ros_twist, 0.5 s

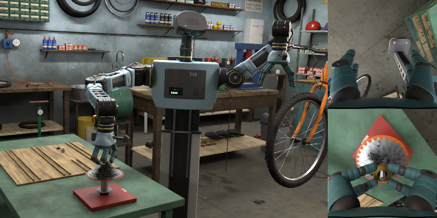R 584 -296 129, 0 0 -100, 98 -22 0, 17, tips 19 -16 109, 19 17 109, -19 17 109, -19 -17 109. L 352 369 444, 0 0 -100, 0 -100 0, 112, tips 19 66 131, 19 -66 131, -19 -66 131, -19 66 131. Base. Camera 1946 -57 595, -98 -2 -17, -3 100 4

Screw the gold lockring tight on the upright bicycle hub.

right_twist: {linear: {x: 0.000, y: 0.000, z: 0.000}, angular: {x: 0.01, y: 0.00, z: -0.21}}
right_gripper: {position: 0.001}
right_thumb: {thumb_x: 0.000, thumb_y: 0.008, thumb_z: -0.006}
right_index: {index_x: 0.000, index_y: -0.011, index_z: -0.009}
right_middle: {middle_x: 0.000, middle_y: -0.009, middle_z: -0.008}
right_ring: {ring_x: 0.000, ring_y: 0.011, ring_z: -0.008}
left_twist: {linear: {x: -0.001, y: 0.000, z: 0.000}, angular: {x: 0.00, y: 0.00, z: 0.00}}
left_gripper: {position: 0.112}
left_thumb: {thumb_x: 0.000, thumb_y: 0.000, thumb_z: 0.000}
left_index: {index_x: 0.000, index_y: 0.000, index_z: 0.000}
left_middle: {middle_x: 0.000, middle_y: 0.000, middle_z: 0.000}
left_ring: {ring_x: 0.000, ring_y: 0.000, ring_z: 0.000}
cmd_vel: {linear: {x: 0.000, y: 0.000}, angular: {z: 0.000}}
